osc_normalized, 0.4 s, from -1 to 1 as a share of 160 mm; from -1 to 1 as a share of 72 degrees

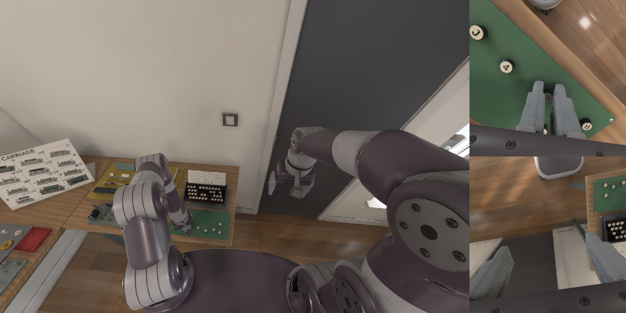R 322 -139 442, 0 0 -100, 0 100 0, 94. L 309 289 19, 0 0 -100, -53 85 0, 14. Base. Camera 21 8 928, 67 6 -74, 9 -100 0

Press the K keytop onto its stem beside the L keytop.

[0.000, 0.000, 0.000, 0.000, 0.000, 0.000, -1.00, 0.048, -0.021, 0.121, 0.000, 0.000, -0.066, 0.79, 0.000, 0.000, 0.000]
